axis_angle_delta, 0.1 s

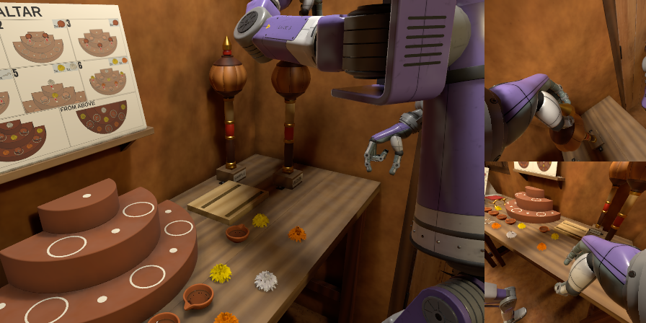R 286 -94 167, -30 29 -91, 69 72 0, 28, tips 15 17 124, 15 77 126, 6 43 75, -10 40 66. L 537 2 530, 0 0 -100, -48 88 0, 22, tips 16 -28 124, 24 -66 125, 7 -65 125, -10 -43 56. Base. Camera -428 598 562, 87 -34 -37, -37 -93 -2

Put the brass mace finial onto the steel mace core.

right position: 0.0 0.0 -0.1; rotation: 0.46 0.89 0.06 0.1; gripper: 2.8; thumb: 0.0 0.0 0.0; middle: 0.0 0.0 0.0; ring: 0.0 0.0 0.1
left position: 4.8 1.0 -0.4; rotation: 0.00 0.00 1.00 2.0; gripper: 0.8; thumb: 0.1 -1.3 -0.3; index: -0.1 0.7 -0.2; middle: 0.0 0.5 -0.2; ring: 0.0 0.0 0.0
base: 0.0 0.0 0.0
